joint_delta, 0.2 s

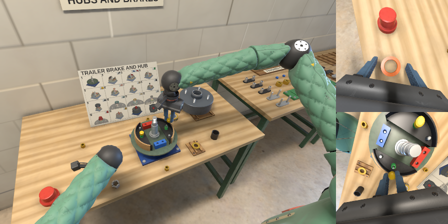R joints 118 11 -108 98 -64 76 -55, 683 165 147, 0 -1 -100, 72 69 -1, 19. L joints 124 89 -124 134 60 -101 -71, 545 565 41, 20 49 -85, 92 -38 0, 78. Torso joints 495. Base. Camera 98 456 757, 68 -33 -66, -39 -92 6

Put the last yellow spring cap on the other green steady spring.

R494489497496493489511481 L500499500501501499501500 B500500500
